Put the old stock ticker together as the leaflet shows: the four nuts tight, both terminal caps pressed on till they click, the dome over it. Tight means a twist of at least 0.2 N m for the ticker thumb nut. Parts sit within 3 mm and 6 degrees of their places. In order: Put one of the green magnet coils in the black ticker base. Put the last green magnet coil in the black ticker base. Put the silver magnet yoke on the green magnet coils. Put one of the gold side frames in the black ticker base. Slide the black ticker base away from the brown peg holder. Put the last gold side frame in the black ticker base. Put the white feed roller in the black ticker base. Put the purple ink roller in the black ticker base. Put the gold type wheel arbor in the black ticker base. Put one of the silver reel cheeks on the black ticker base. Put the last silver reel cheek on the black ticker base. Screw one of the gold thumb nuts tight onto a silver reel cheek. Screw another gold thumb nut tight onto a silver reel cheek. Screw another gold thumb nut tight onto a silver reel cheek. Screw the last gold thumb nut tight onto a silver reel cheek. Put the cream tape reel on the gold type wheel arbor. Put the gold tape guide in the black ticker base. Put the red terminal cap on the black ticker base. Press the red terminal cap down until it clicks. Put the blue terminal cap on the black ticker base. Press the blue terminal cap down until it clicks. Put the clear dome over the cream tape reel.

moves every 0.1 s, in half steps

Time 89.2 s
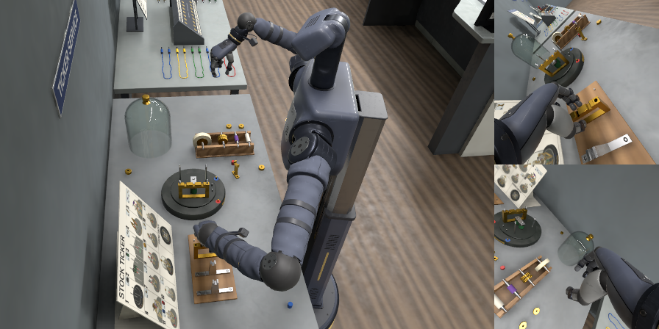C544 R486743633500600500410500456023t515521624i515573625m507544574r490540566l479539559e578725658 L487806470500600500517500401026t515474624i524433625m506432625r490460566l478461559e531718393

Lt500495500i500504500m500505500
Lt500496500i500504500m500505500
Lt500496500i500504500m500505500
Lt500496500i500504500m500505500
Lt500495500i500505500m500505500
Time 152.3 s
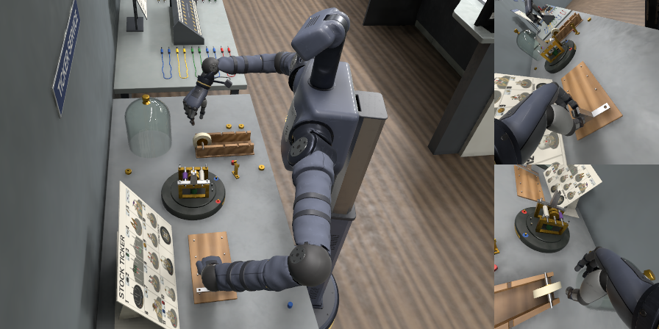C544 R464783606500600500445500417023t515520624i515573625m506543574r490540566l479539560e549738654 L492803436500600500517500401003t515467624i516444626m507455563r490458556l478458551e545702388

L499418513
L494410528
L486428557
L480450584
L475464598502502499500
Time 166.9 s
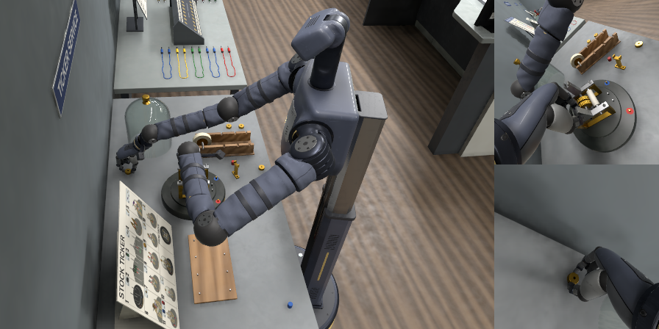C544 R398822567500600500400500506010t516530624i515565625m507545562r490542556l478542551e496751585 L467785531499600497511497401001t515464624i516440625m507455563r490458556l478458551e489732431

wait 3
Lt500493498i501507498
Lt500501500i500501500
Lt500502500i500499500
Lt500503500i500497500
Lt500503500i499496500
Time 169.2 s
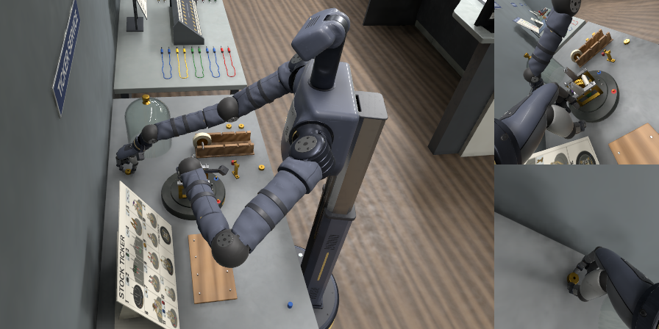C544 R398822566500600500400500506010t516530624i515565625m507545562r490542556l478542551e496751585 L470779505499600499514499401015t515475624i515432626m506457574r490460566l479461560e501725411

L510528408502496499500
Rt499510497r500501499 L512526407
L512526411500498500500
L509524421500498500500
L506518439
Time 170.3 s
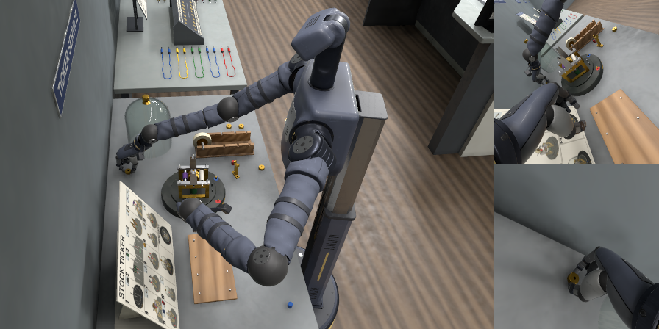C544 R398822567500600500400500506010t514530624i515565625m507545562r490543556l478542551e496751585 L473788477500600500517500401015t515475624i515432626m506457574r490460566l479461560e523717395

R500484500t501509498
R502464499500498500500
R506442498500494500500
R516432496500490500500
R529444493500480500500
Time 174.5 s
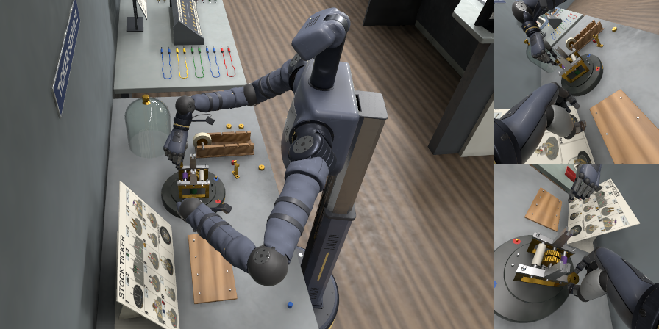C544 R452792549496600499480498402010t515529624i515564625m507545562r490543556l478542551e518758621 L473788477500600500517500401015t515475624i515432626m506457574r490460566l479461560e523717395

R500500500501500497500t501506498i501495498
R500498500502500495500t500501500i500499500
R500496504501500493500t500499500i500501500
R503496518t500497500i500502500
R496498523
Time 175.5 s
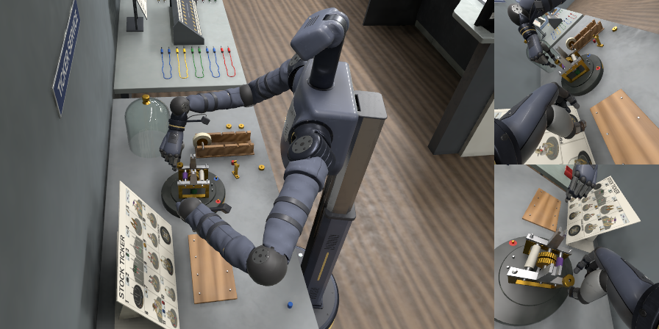C544 R451791547500600500480500402018t511522624i516566625m507544564r490543556l478541552e515757618 L472788477500600500517500401015t515475624i515432626m506457574r490460566l479461560e523717395

R545500516t505504500m500500506r500499503l500499502
R509500533t505506500m500499503r500500502l500500502
R470500532t501502500m500499503r500500502
R448500506m500499503
R454502486i499495500m500501503r500500502l500500502
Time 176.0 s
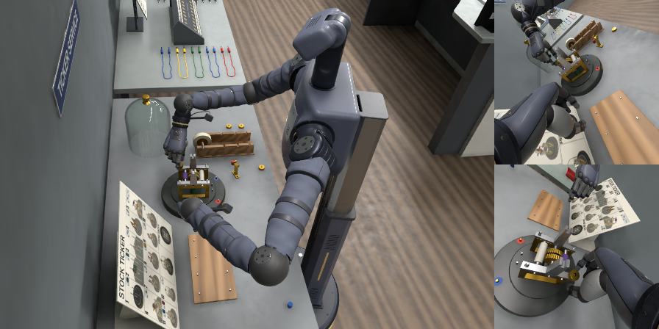C544 R451791551500600500480500402016t516526624i515571625m507543571r490542561l478541555e516756621 L473787477499600500517500401015t515475624i515432626m506457574r490460566l479461560e523717395

R494502468i499495500r500500502
R533498470i500499500m499501502r500500502
R552498494r500500502l501500501
R545500516l501500501
R506500532t505506499
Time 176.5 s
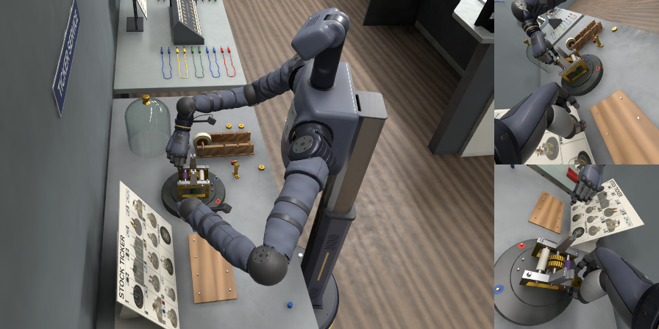C544 R456791549500600500480500402016t514525625i515567625m506544574r490542564l478540557e518758621 L473788478500600500517500401015t515475624i515432626m506457574r490460566l479461560e523717395

R469500530t501501500r500499501l500499501
R450500505
R455502486r500499501
R494502468i499496500r500499501l501500501
R531500470m500500501
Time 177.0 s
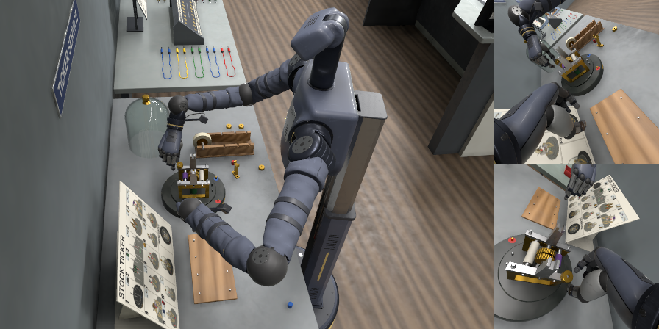C544 R449792548500600500480500402015t515525625i515568625m506544574r490541565l478539559e514756618 L472788477500600500517500401015t515475624i515432626m506457574r490460566l479461560e523717395

R552498494i500499500l501500501
R545498516
R506500532t505506499
R470502532t501502500
R451502507
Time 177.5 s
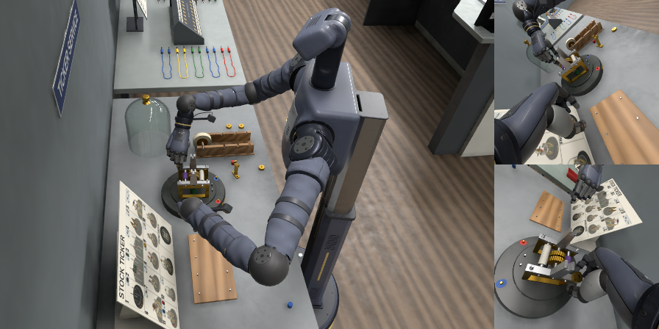C544 R454791551500600499481499402016t516526624i516572626m506544574r490540566l479539559e518757622 L473787477499600500517500401015t515475624i515432626m506457574r490460566l479461560e523717395

R455502486
R494500468i499495499
R531498470i499499500
R552498494
R545500516t505504499
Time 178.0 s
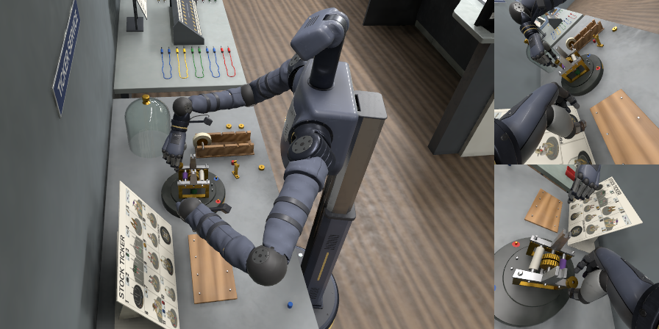C544 R454792548500600500480500402019t512522625i515568626m506544574r490540566l479539559e516757620 L473788478500600500517500401015t515475624i515432626m506457574r490460566l479461560e523717395

R506500532t505505499
R469500530t501501500
R451502507
R455502486i500495499
R494500468t499500500i500495499
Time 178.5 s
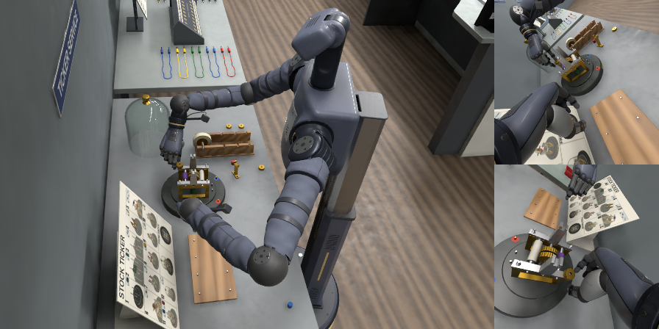C544 R449792550500600500480500402015t516526625i515569626m506544574r490540566l479539559e514756619 L473788477500600500517500401015t515475624i515432626m506457574r490460566l479461560e523717395

R531498470i500499500
R552498494
R545500516t505504500
R506500532t506506499
R469500530t502501500
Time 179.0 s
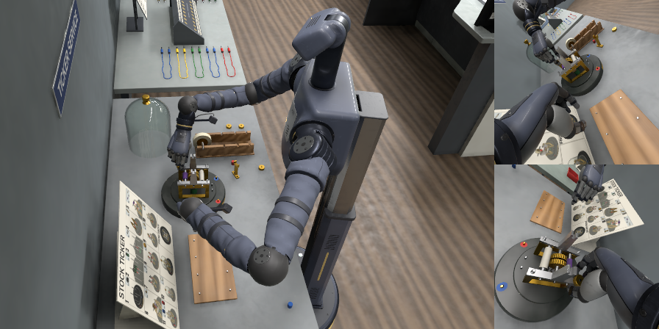C544 R456792550500600500480500402015t514525625i515568626m506544574r490540566l479539559e518757622 L473787477499600500517500401015t515475624i515432626m506457574r490460566l479461560e523717395

R451502507t500500499
R455502486t499499500i500495499
R496502467i500495499
R523498465i500499499
R522498480
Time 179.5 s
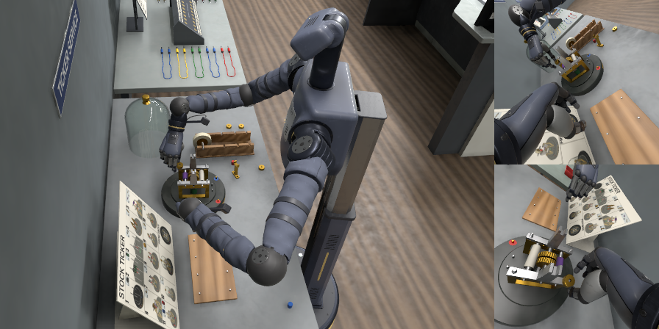C544 R450792547500600500480500402018t511522625i515567625m506544574r490540566l479539559e514757618 L472788477500600500517500401015t515475624i515432626m506457574r490460566l479461560e523717395

Rt505504500
Rt508508500
Rt509509499
R512500497t510511499
R535500507t510512499
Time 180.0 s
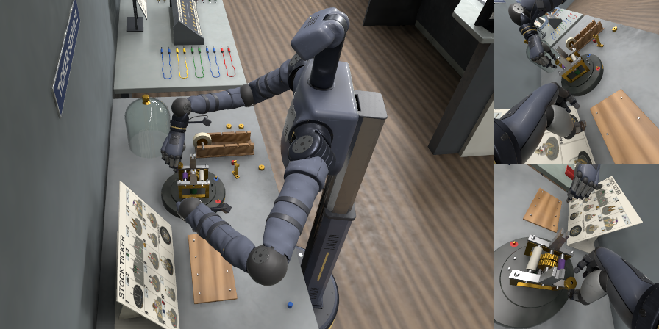C544 R451792547500600500480500402021t511520625i515568625m506544574r490540566l479539559e515757618 L473788478500600500517500401015t515475624i515432626m506457574r490460566l479461560e523717395

R540500519t510513498
R506498532t507511498
R470498532t498499500
R451502507t495495501
R455502486t495494501i499496500
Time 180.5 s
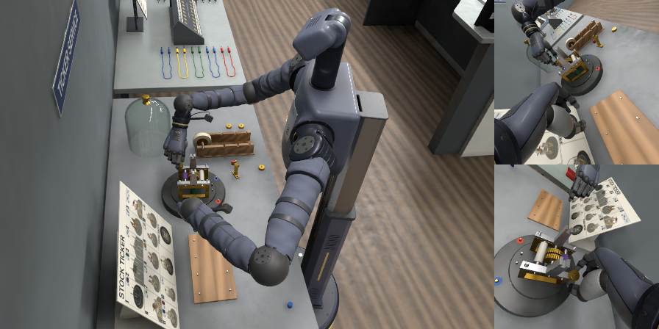C544 R451792551500600500480500402013t518529624i515571625m506544574r490540566l479539559e516756621 L473787477499600500517500401015t515475624i515432626m506457574r490460566l479461560e523717395

R494502468i499496500 L498500501
R531500470i500499500
R552498494
R545498516t505504500
R508498531t505506500
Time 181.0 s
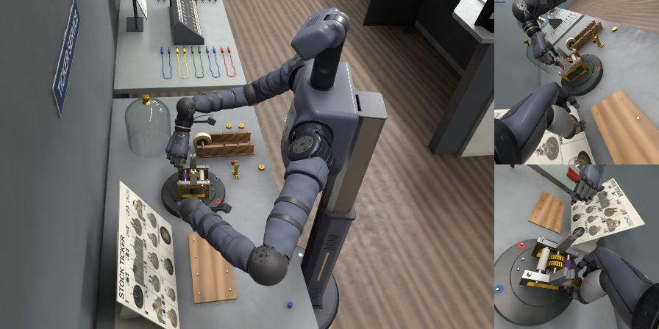C544 R456792549500600500480500402016t514524624i515568625m506544574r490540566l479539559e518757622 L473787478500600500517500401015t515475624i515432626m506457574r490460566l479461560e523717395

R470500532t501502500
R449502507
R455504486i499495500
R496502467i499495500
R531498470t500499500i500498500
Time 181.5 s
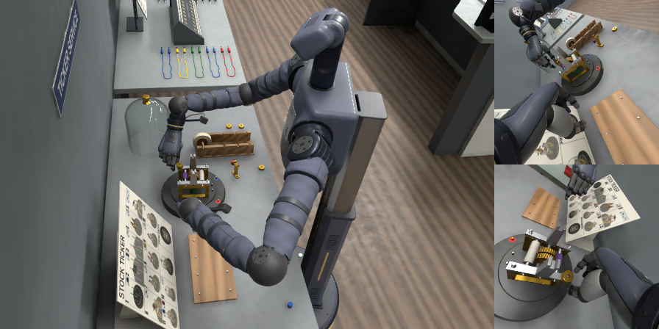C544 R449792548500600500480500402015t515526625i515568626m506544574r490540566l479539559e514756618 L472788477500600500517500401015t515475624i515432626m506457574r490460566l479461560e523717395

R552498494
R545500516t505504500
R506500532t505506499i500501500
R469500530t501502500
R451502507
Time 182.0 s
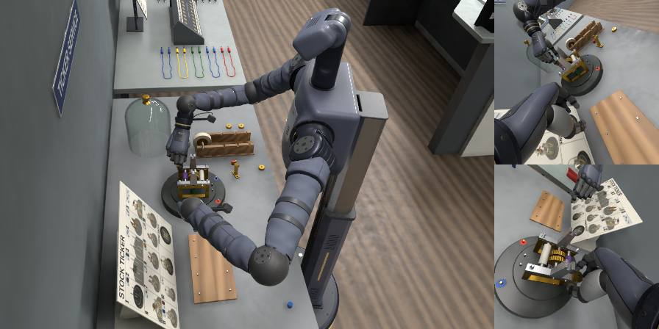C544 R455792551500600500480500402015t516526624i516570626m506544574r490540566l479539559e517756622 L473787477499600500517500401015t515475624i515432626m506457574r490460566l479461560e523717395

R455502486t499499500i499495499
R494500468i499495499
R531498470i500498500
R552498494
R545500516t505504500
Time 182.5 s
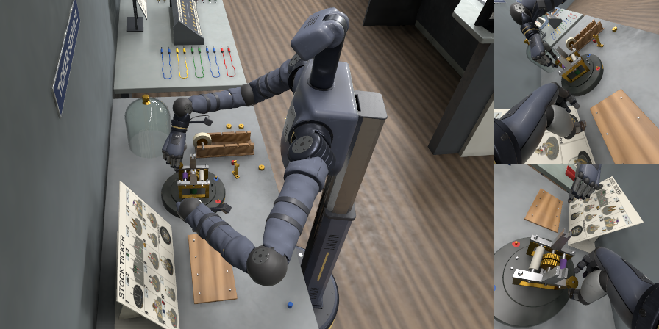C544 R454792548500600500480500402019t511521625i515568626m506544574r490540566l479539559e516757620 L473788477500600500517500401015t515475624i515432626m506457574r490460566l479461560e523717395

R506500532t505506500
R469500530t501502500
R451502507
R456502487
R494502468i499496499
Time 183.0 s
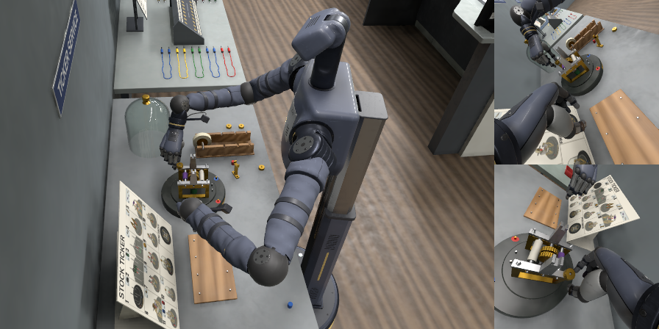C544 R449792550500600500480500402014t515526624i515568626m506544574r490540566l479539559e514756619 L473788477500600500517500401015t515475624i515432626m506457574r490460566l479461560e523717395

R531498470t500499500
R552498494
R545500516t505504500i500501500
R508500531t505506499
R469500530t501502500
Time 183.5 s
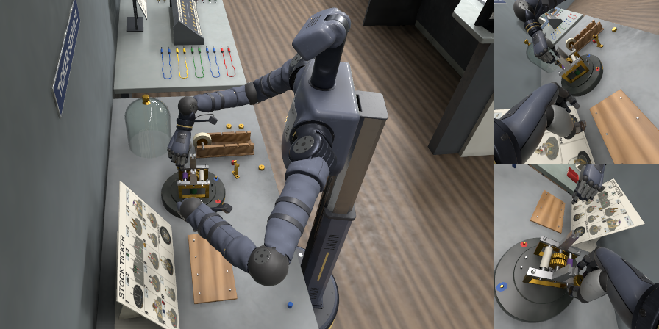C544 R456792551500600500480500402015t515526625i515568625m506544574r490540566l479539559e519757623 L473787477499600500517500401015t515475624i515432626m506457574r490460566l479461560e523717395

R449502507
R455502486t499499500i499495499
R496500467i500495499
R531498470i500498500
R552498494
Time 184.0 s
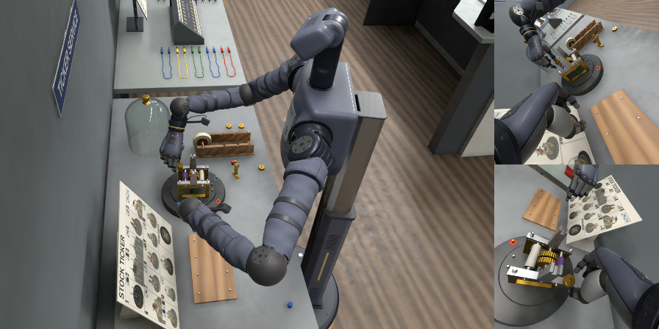C544 R451792547500600500480500402018t510522624i515568625m506544574r490540566l479539559e515756619 L472788477500600500517500401015t515475624i515432626m506457574r490460566l479461560e523717395

R545500516t505504500
R506500532t505506500
R469500530t501502500
R449502507
R450502494
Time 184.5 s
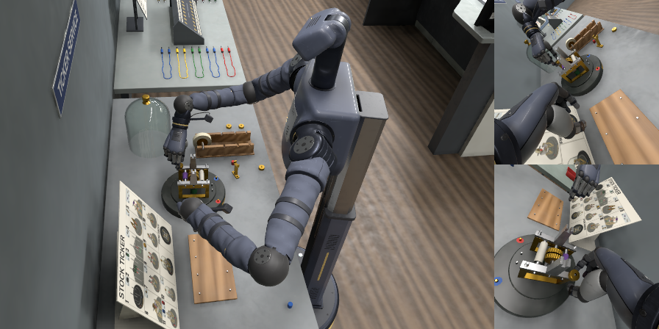C544 R451792551500600500480500402016t515526624i515571626m506544574r490540566l479539559e515756621 L473787477499600500517500401015t515475624i515432626m506457574r490460566l479461560e523717395

R473500491t500499500i500496499
hold
hold
Ri500501500
R506502493
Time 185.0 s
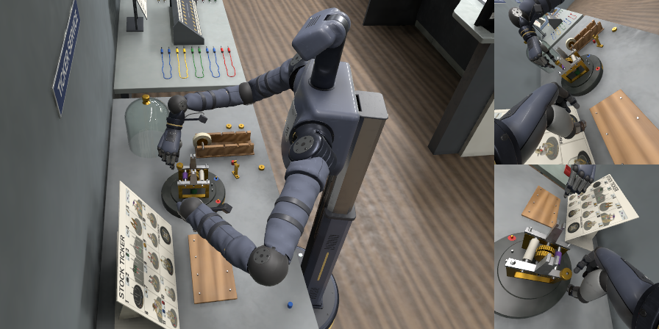C544 R447792550500600500480500402015t515526625i515567625m506544574r490540566l479539559e513755619 L473787477499600500517500401015t515475624i515432626m506457574r490460566l479461560e523717395

R521502477
R538500472
R549498493
R543498517t505505500
R509498533t504506499
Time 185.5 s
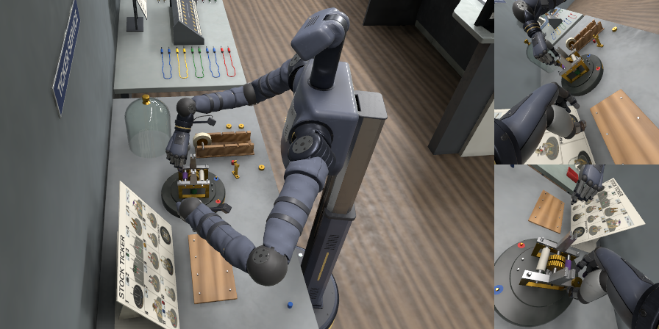C544 R456792549500600500480500402017t515524625i516568625m506544574r490540566l479539559e518757622 L473788477500600500517500401015t515475624i515432626m506457574r490460566l479461560e523717395

R470500532t501502500
R449502507
R455502486502500499500i499495499
R493502466
R530500468
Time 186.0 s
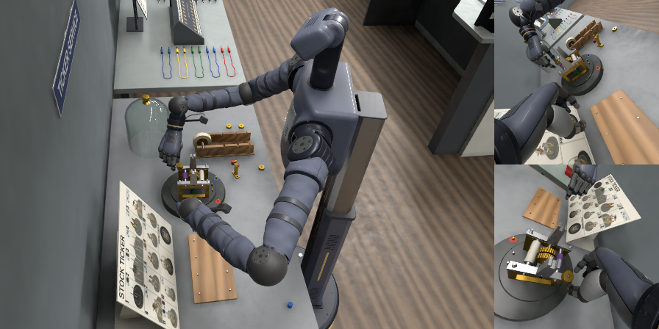C544 R449792548501600500481500402015t515526625i515568625m506544574r490540566l479539559e513756619 L472788477500600500517500401015t515475624i515432626m506457574r490460566l479461560e523717395

R552498494
R545500516
R508500531t505506499
R469500530t501501499
R449502507
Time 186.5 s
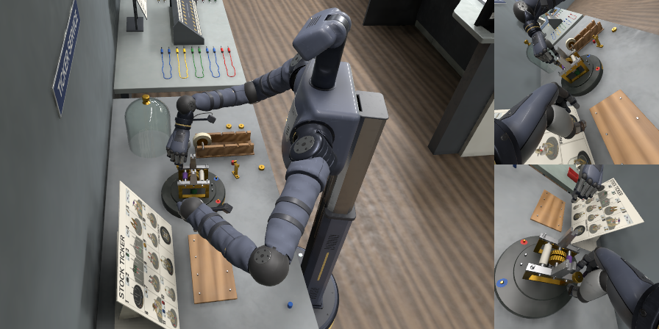C544 R454792551500600500481500402016t516527624i515572626m506544574r490540566l479539559e517756623 L473787477499600500517500401015t515475624i515432626m506457574r490460566l479461560e523717395

R454502488t499499500
R496502467i500496500
R533498470i500499500
R552498494
R543500517
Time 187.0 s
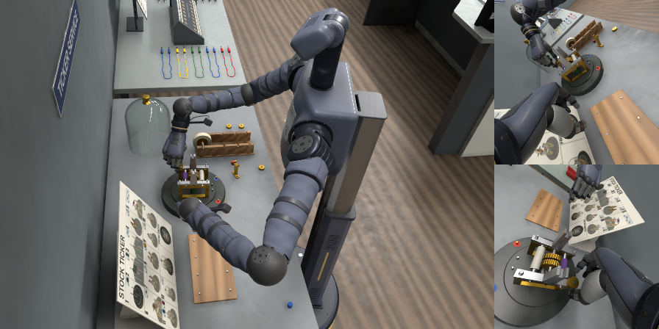C544 R452792547500600500480500402020t510521625i515568625m506544574r490540566l479539559e516757620 L473788478500600500517500401015t515475624i515432626m506457574r490460566l479461560e523717395

R506500532t505506500
R469500530t501502500
R451500507
R455502486t499499500
R494502468i500495500
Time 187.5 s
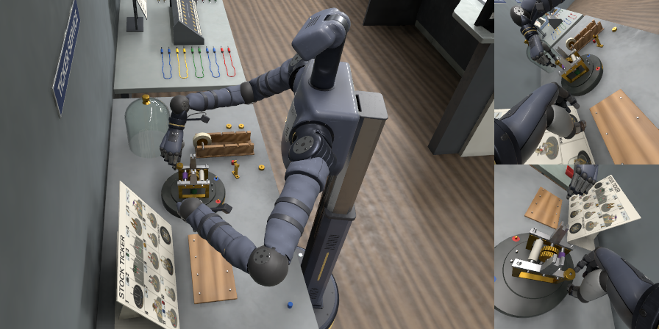C544 R449793550501600500481500402015t515526624i515569625m506544574r490540566l479539559e514755620 L473788477500600500517500401015t515475624i515432626m506457574r490460566l479461560e523717395

R531498470i500499500
R552498494
R545500516t506504500
R506500532t505506499
R469500530t501502500
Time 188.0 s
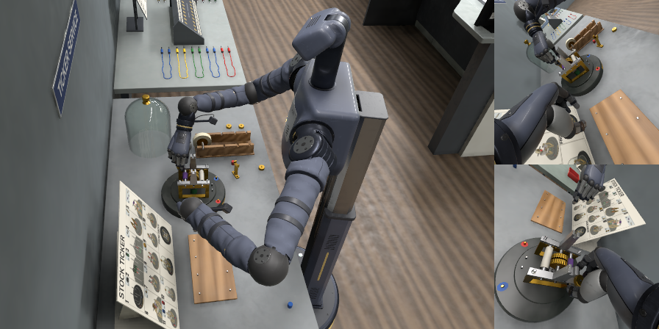C544 R456792551500600500480500402015t515525624i515568625m506544574r490540566l479539559e518756623 L473787477499600500517500401015t515475624i515432626m506457574r490460566l479461560e523717395

R449502507
R454502486
R494500468i499495499
R533498470i500498500
R553498494i500499500
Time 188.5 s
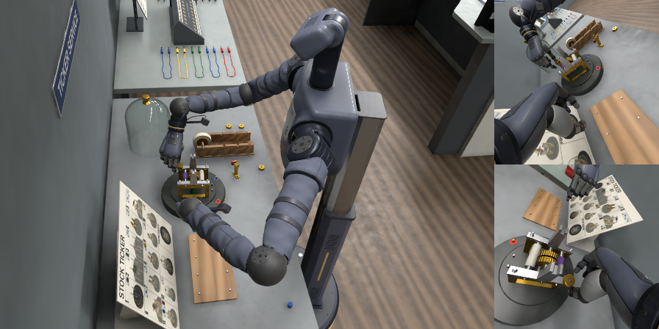C544 R451793547500600500480500402018t510522625i515568625m506544574r490540566l479539559e514756619 L472788477500600500517500401015t515475624i515432626m506457574r490460566l479461560e523717395

R551500510
R529500508t505506499
Rt501501500
hold
hold
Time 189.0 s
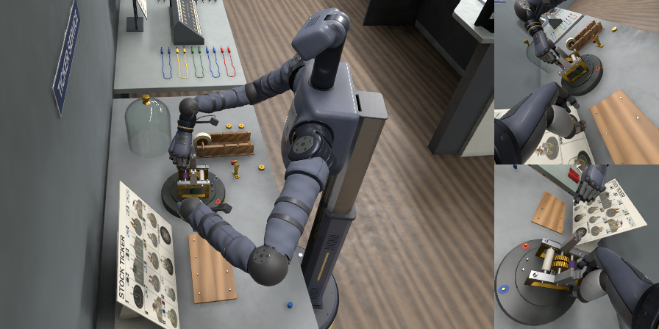C544 R458793548500600500480500402014t515526625i515568625m506544574r490540566l479539559e519757623 L473788477500600500517500401015t515475624i515432626m506457574r490460566l479461560e523717395

R484500519
R466498533
R453500517
R449500492
R481502473i499494499
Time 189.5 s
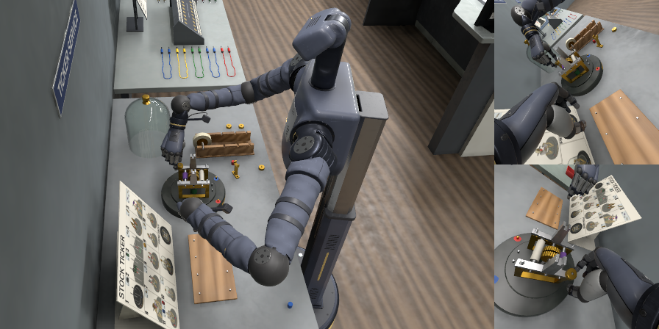C544 R449793551501600500481500402016t515526625i515569626m506544574r490540566l479539559e514755620 L473787477499600500517500401015t515475624i515432626m506457574r490460566l479461560e523717395

R520500464
R547500483i500499500
R553498509t503503499i500501500
R522498528t507506499
R478500537t502503499
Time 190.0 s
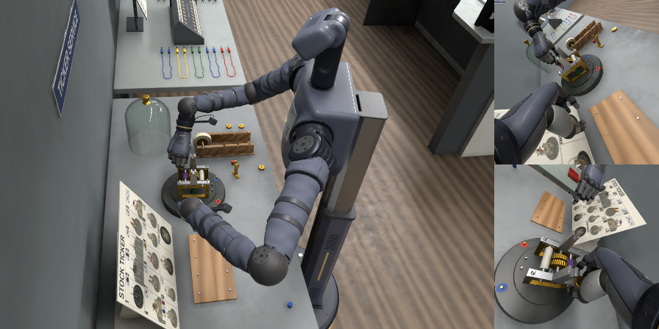C544 R456792550500600500480500402015t515526624i515568625m506544574r490540566l479539559e518757623 L473787477499600500517500401015t515475624i515432626m506457574r490460566l479461560e523717395

R455502516t501500500
R449502490t500499500i500496499
R481502473i500493499
R523500465i500498500
R548498485
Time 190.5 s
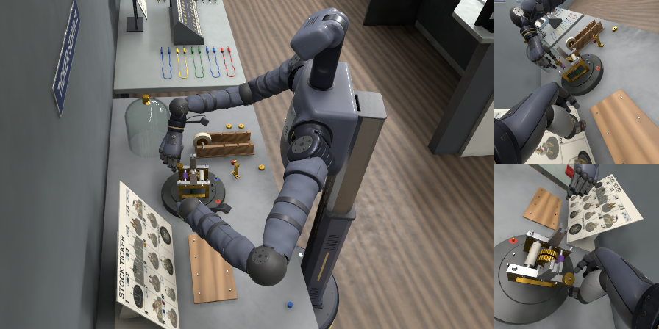C544 R450793547500600500480500402018t512522624i515568625m506544574r490540566l479539559e514756619 L472788477500600500517500401015t515475624i515432626m506457574r490460566l479461560e523717395

R553498509t504504500
R520498529t505507500
R477500535t501503500
R452502515t500501500
R447500491t499499500
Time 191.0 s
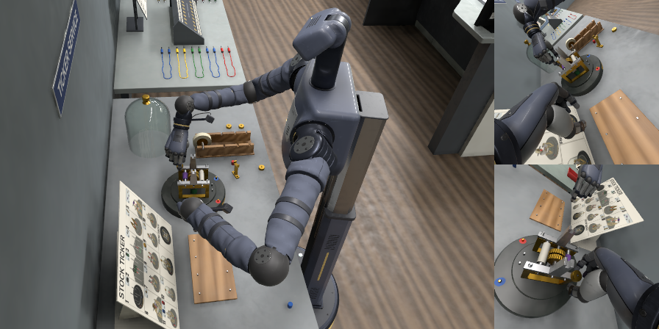C544 R454793551501600500481500402016t516527624i516572626m506544574r490540566l479539559e516756622 L473787477499600500517500401015t515475624i515432626m506457574r490460566l479461560e523717395

R479502474i499495499
R521500466
R548498485
R551498510
R520498529t507507500
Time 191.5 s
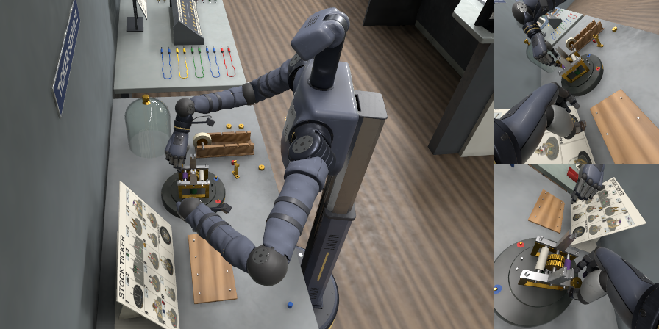C544 R456793548500600500481500402017t513524625i515568625m506544574r490540566l479539559e517757622 L473787478500600500517500401015t515475624i515432626m506457574r490460566l479461560e523717395

R478500537t502502500
R454502514
R446500494t499495500i499502500
R463490493t500493500i500502499
R491478495t500496500i500503500
